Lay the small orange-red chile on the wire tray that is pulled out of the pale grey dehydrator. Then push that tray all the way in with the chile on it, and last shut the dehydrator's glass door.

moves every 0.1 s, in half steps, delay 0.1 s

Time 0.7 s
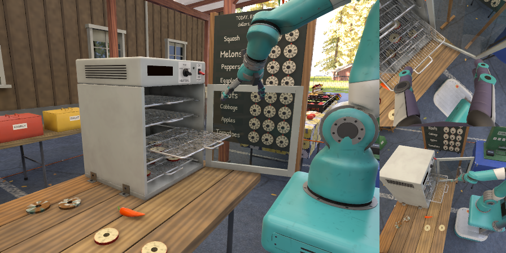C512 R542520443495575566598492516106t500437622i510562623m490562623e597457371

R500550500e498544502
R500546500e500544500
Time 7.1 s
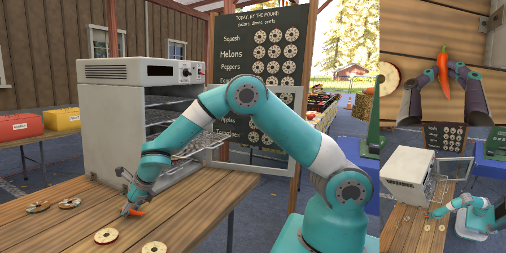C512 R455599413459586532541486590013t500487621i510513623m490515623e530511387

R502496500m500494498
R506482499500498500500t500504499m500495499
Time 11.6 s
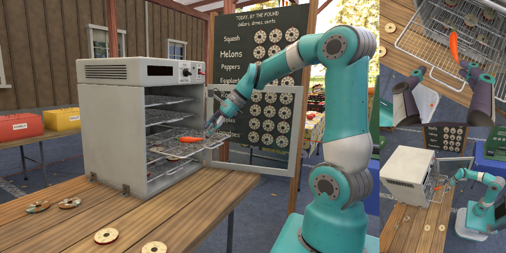C512 R521547445436576512510493599059t500463622i510536623m490537623e585486379

R575542454493498521500
R551552467494498515500
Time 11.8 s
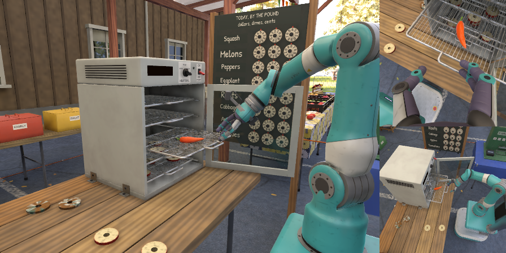C512 R530550439429569510510496599059t500463622i510536623m490537623e586486374

R529552480495498509500
R504540501495498505500
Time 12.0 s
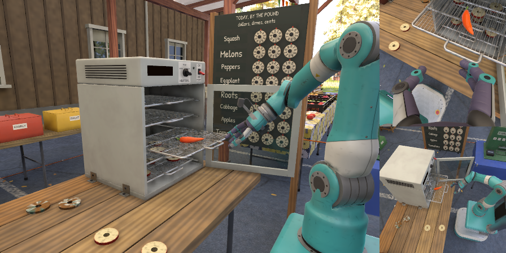C512 R534555436425566508509498600059t500463622i510536623m490537623e586486376

R484526514
R471512520
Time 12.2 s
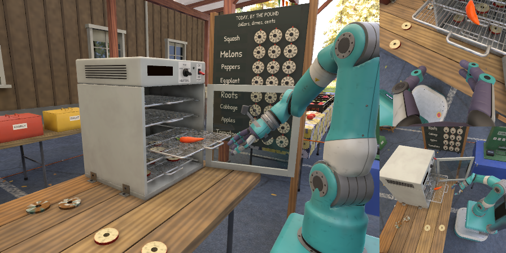C512 R534559436424564507509500600059t500463622i510536623m490537623e585486380

R465504523500500500500
R458500529
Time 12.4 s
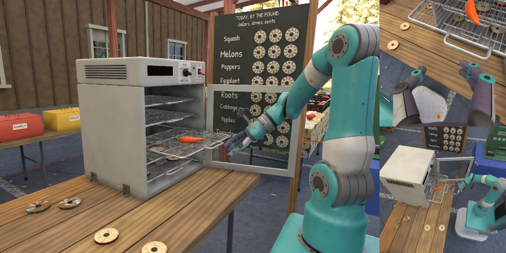C512 R531560439424565506509500600059t500463622i510536623m490537623e584486383

R451500536
R440500544
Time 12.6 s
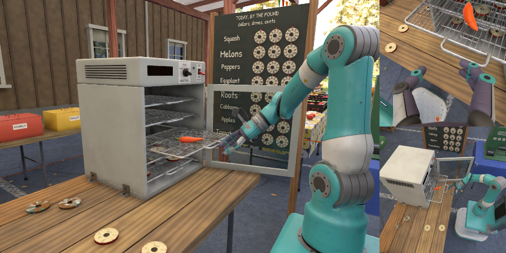C512 R526560442424565506508500600059t500463622i510536623m490537623e583486387

R429500551
R424500554
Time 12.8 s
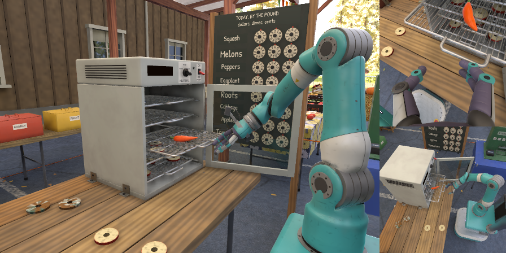C512 R520560447424565506508500600059t500463622i510535623m490537623e580487393

R424500554i500502501
R424500552
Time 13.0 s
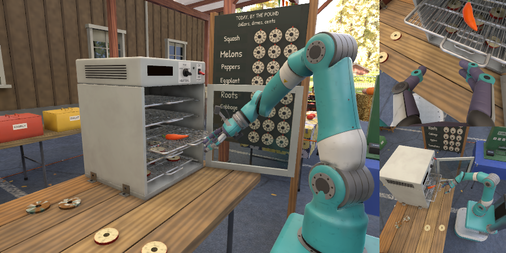C512 R511560452424565506508500600059t500463622i510535623m490537623e576489399

R429500551i500503501
R440500542
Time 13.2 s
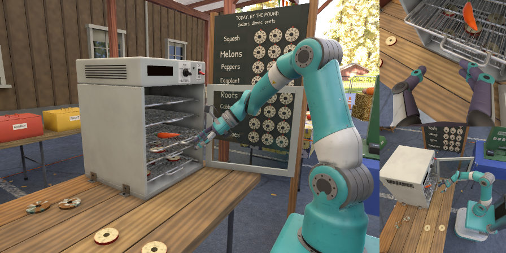C512 R504560458424565506508500600059t500463622i510536624m490537623e572492405

R453498532
R467498524i500502500
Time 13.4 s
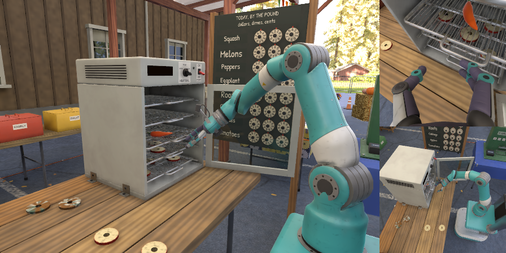C512 R498560462424565506508501600060t500463622i510537624m490537623e569494408

R476498517i500502499
R482500514
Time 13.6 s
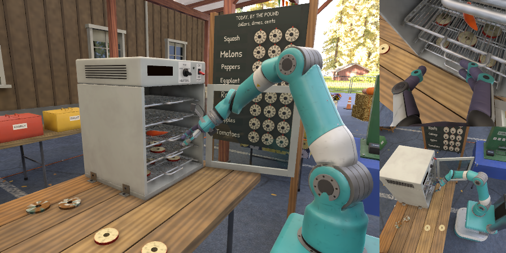C512 R494560464424565506508500600060t500463622i510537624m490537623e567495410

R484500512
hold
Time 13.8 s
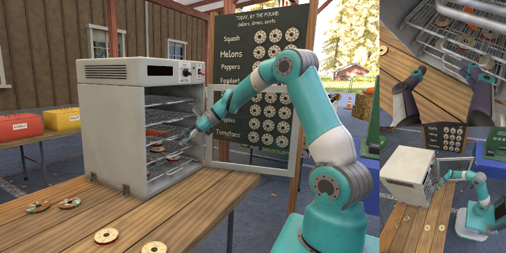C512 R493560465424565506509500600059t500463622i510535623m490537623e566496411

hold
Ri500507501
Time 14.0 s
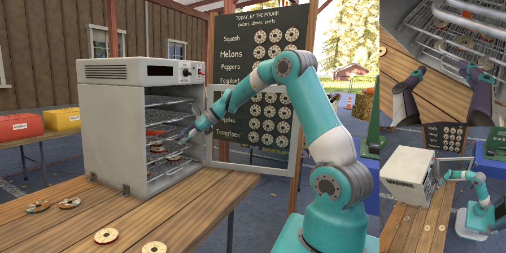C512 R492560466424565507509500600058t500463622i510533622m490537623e566496411

hold
R498502500i500508502
R515502494500500500500i500509502
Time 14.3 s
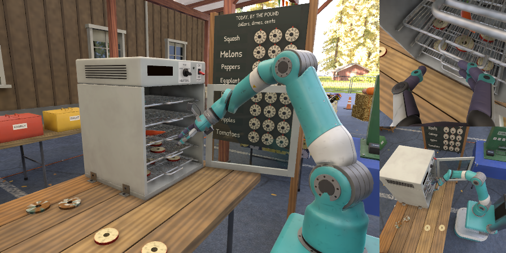C512 R492560466424564507509500600058t500463622i510533622m490537623e566496411

R536500485500502502500i500509501
R568494473500506500500i500505500
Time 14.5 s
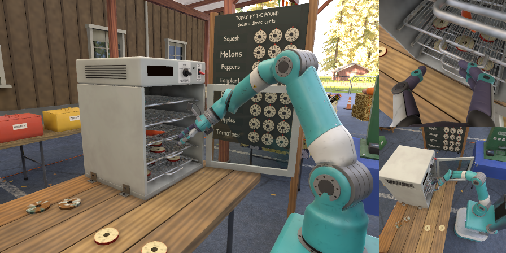C512 R494560465424564508509500600061t500463622i510539624m490537623e568494409

R592484464500510498500i500498500
R604480462501512496500i500496500
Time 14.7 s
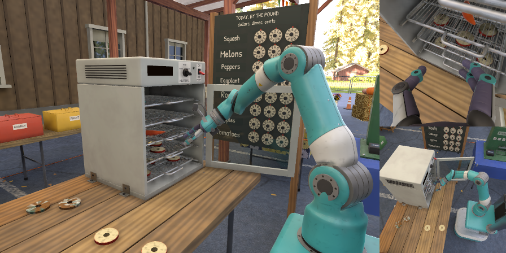C512 R502559462424564510512499599062t500463622i510541624m490537623e573491403

R608476464499516494500
R607470470497520490500
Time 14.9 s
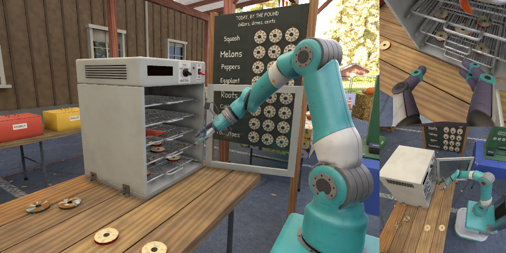C512 R513557458425565514517499598061t500463622i510539624m490537623e579488395

R606462474496524487500
R607456484494528485500
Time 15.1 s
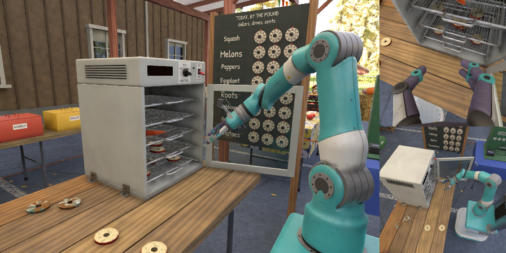C512 R524553455428567519525499597060t500463622i510538624m490537623e583486386

R606452490494532483500
R605450498496534483500
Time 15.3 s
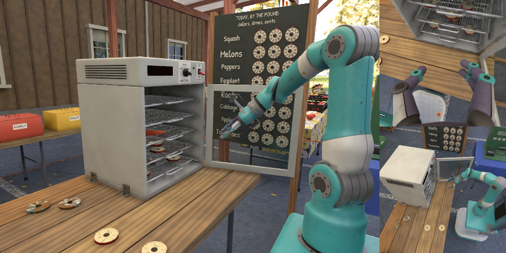C512 R536548454434571525535500594060t500463622i510538624m490537623e586486377

R605450500496536481500
R605452502494536481500
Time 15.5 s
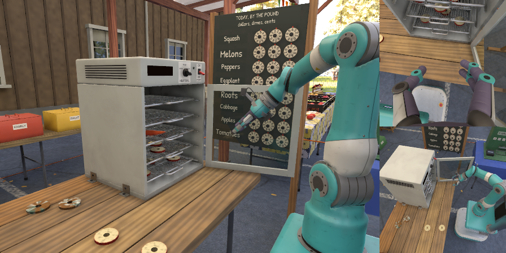C512 R547543454442575532546498589060t500463622i510538624m490537623e586486371

R606452504494534481500
R606454506494534481500
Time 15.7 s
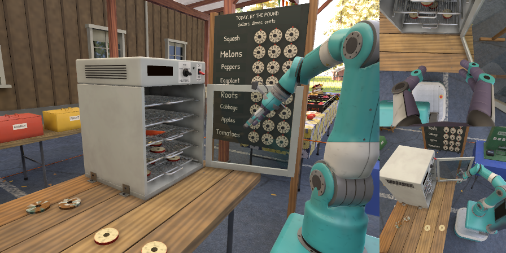C512 R557538454451579537557497582060t500463623i510538624m490537623e585487367

R606454506496534481500
R608456509496532481500
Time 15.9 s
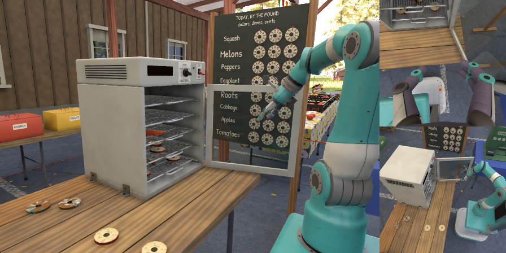C512 R569534455460582541566494575060t500463622i510538624m490537623e584487366

R610458511496532481500
R609462517496530481500
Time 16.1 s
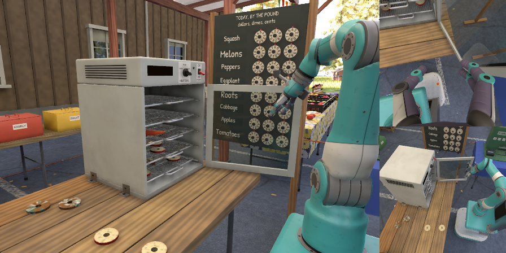C512 R580529456470585544573491568060t500463623i510538624m490537623e583487368

R606462522496526481500
R604466538496520481500
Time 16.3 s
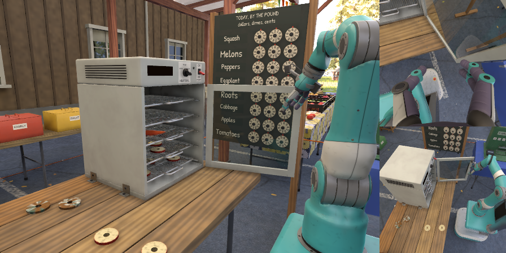C512 R591525458480587546579487560060t500463623i510538624m490537623e583486371

R596472553498512482500
R572480568500506486500
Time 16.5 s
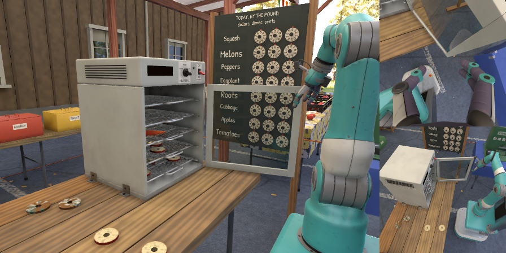C512 R602522462488588546581483555060t500463623i510538624m490537623e585486379

R542486574
R502490573502504500500
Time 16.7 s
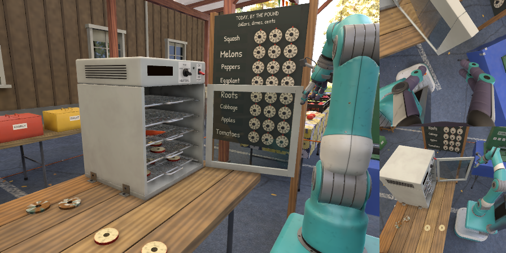C512 R608520470492589546581480554060t500463623i510538624m490537623e589486387

R469492564503508504500
R451492548503512508500
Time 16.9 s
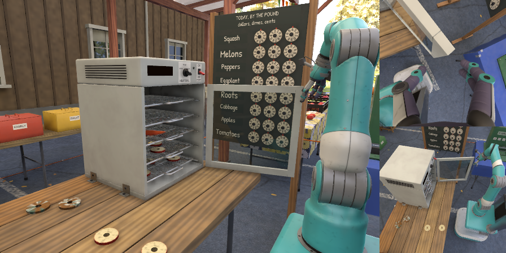C512 R607519477492588546582480553060t500463623i510538624m490537623e590487392

R451492532503512508500
R459492517501508508500
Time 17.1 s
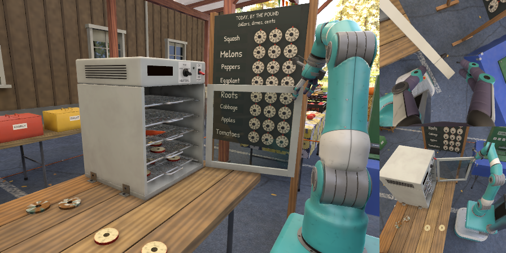C512 R602518482491588547585482549060t500463623i510538624m490537623e590487395

R471494508501506506500
R485498504
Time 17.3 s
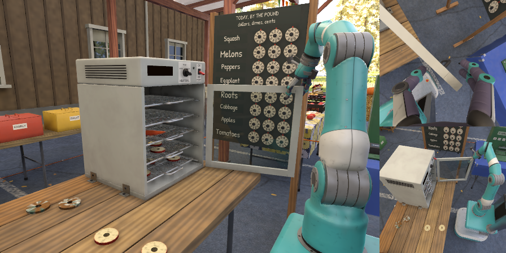C512 R598517483490588547587484547060t500463623i510538624m490537623e589488395

hold
R500500500
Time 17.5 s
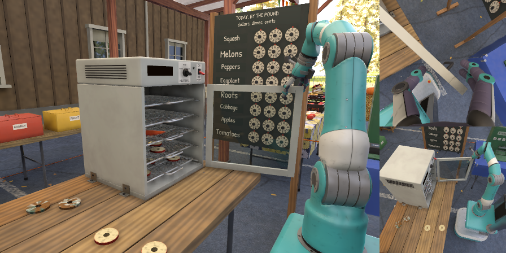C512 R597517483490587548588485546060t500463623i510538624m490537623e589487395

hold
R498500498
R493500481498500500500
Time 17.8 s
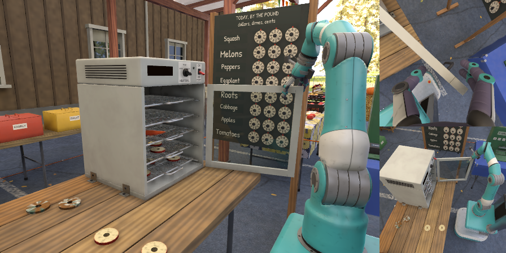C512 R597517483490587548588485546060t500463623i510538624m490537623e589487395

R485500460
R475498430494500499500
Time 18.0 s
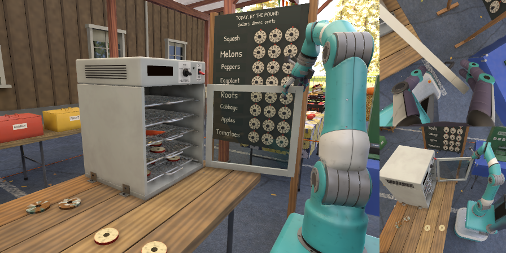C512 R596517481490588547588485546060t500463623i510538624m490537623e588487391

R464496408492500501500
R453496399490500501500
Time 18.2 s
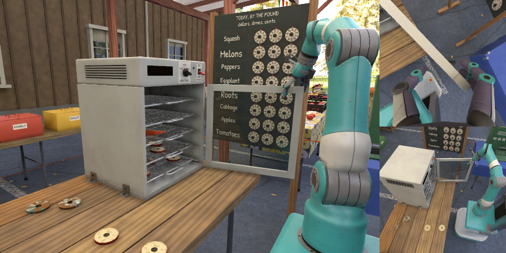C512 R593517473490589546588486546060t500463623i510538624m490537623e586486382

R447498398490500501500
R440498403490496503500
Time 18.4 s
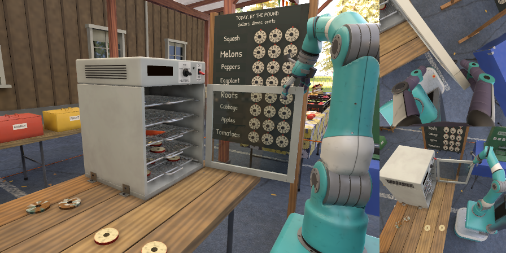C512 R588517462490590543588487546060t500463623i510538624m490537623e585486373

R436498407492494503500
R429498410493492505500
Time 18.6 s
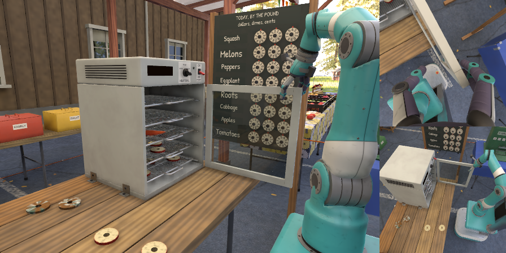C512 R582517452489591540587489548060t500463623i510538624m490537623e585487365

R423496413493490507500
R418496418493486509500
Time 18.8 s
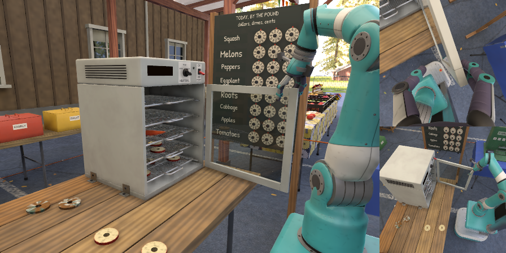C512 R574517442486591539586491550060t500463623i510538624m490537623e588489358

R413496424492484511500
R409496429492482511500
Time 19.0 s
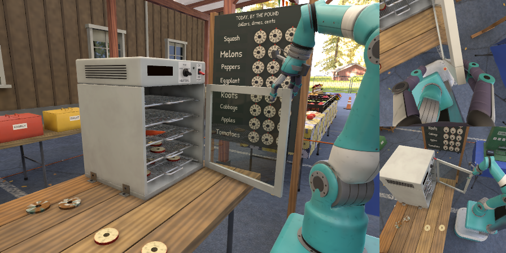C512 R566516434482592536583495555060t500463623i510538624m490537623e593490355

R404496435492480513500
R399496442494478513500
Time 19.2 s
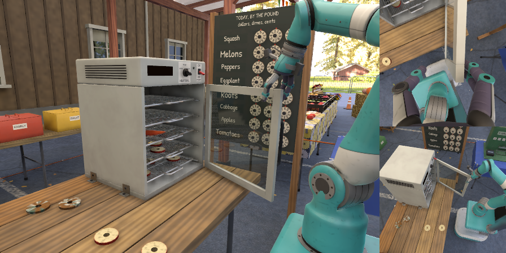C512 R556516427477592533580499560060t500463623i510538624m490537623e599491356

R396496448494476513500
R391498455496476512500
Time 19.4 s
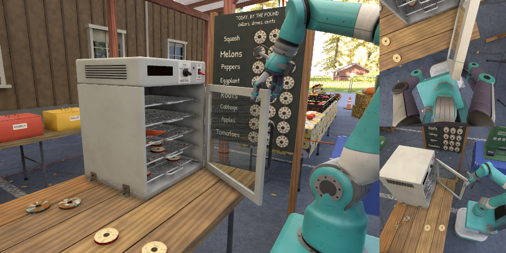C512 R546515421470591529575503566060t500463623i510538624m490537623e603490361

R388498465498478512500
R385498472500482512500
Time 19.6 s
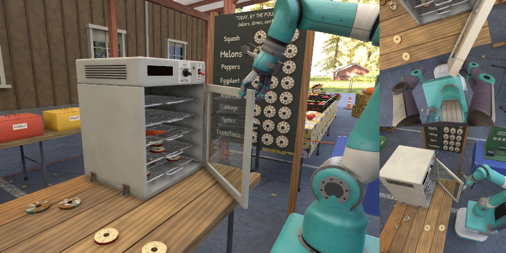C512 R534515417465590526569506572060t500463622i510538624m490537623e603489367

R384498480503484510500
R382500490505486511500
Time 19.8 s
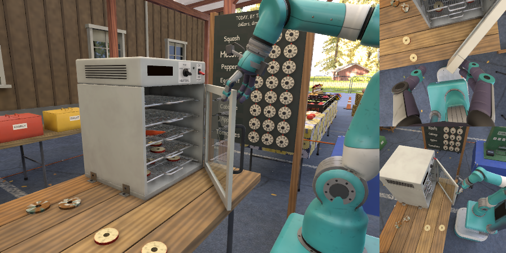C512 R523515414461589524565508576060t500463623i510538624m490537623e598487372

R381500498507488511500
R384502507509490511500
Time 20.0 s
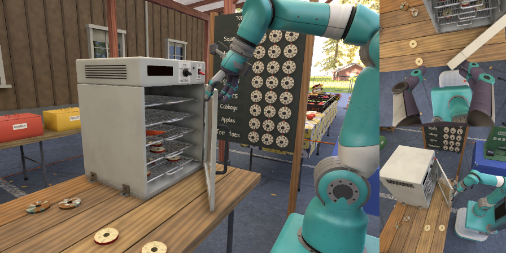C512 R511515413457587524561508579060t500463623i510538624m490537623e591486377

R387502515511490512500
R396502522513492512500
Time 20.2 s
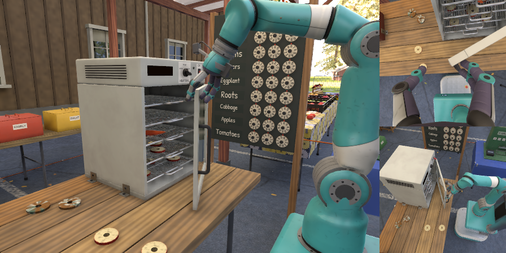C512 R499515414453585525558508581060t500463623i510538624m490537623e583486380

R406502526513494510500
R416502527513496510500
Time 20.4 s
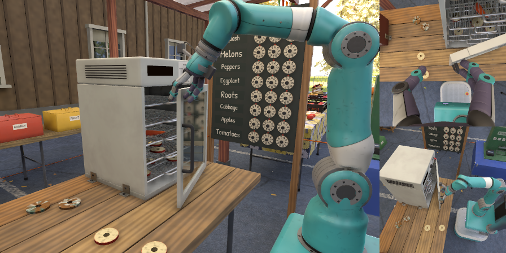C512 R489515416450582528555506583060t500463623i510538624m490537623e576486382

R426502528511498510500
R438502526509498509500
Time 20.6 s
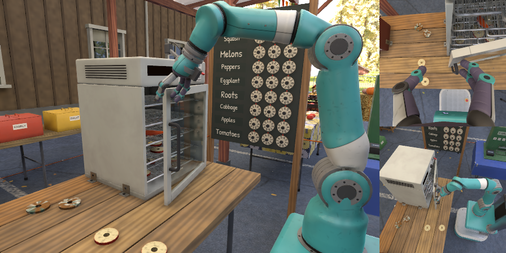C512 R480516419447579530554504584060t500463623i510538624m490537623e569488384

R446502525509498507500
R457500522507498507500
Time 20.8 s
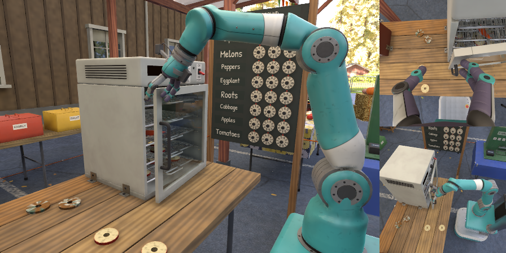C512 R474516422445577532554503584060t500463622i510538624m490537623e565489385

R465500519505500505500
R476500515504500503500
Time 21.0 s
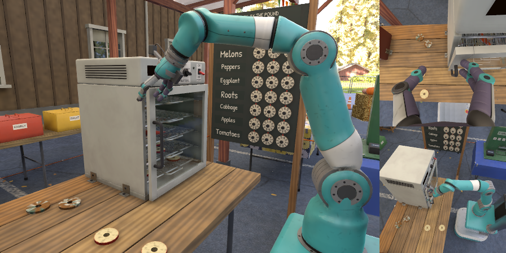C512 R470516424444575534553502585060t500463623i510538624m490537623e562490386

R480500511
Ri500499500
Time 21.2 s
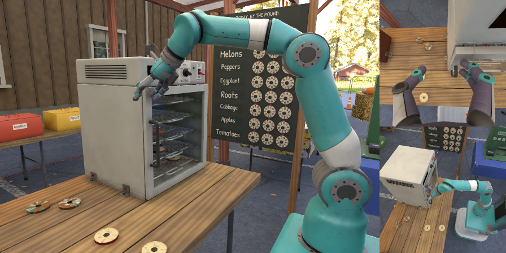C512 R468516425444575535554501584061t500463623i510538623m490537623e560491387

R489502507502498502500
R491502507
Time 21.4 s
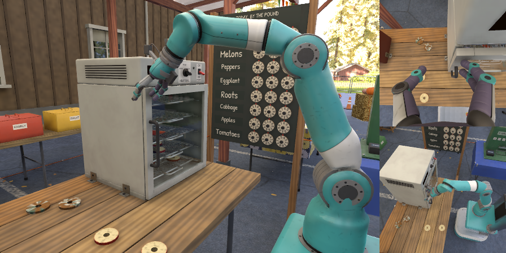C512 R468516425444575535554502584061t500463623i510538623m490537623e560491387

Ri500498501
R493502505t500495500i500503501m500504500
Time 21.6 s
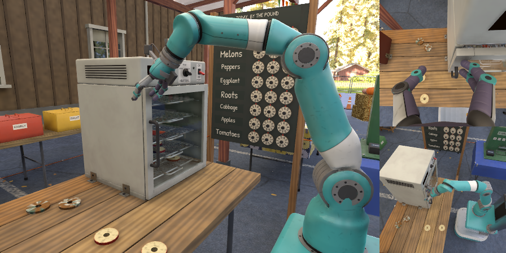C512 R468516425443574535555502584061t500463623i510538623m490537623e560491387

R504498497t500487500i500513501m500513500
R520492487t500486500i500518501m500514500
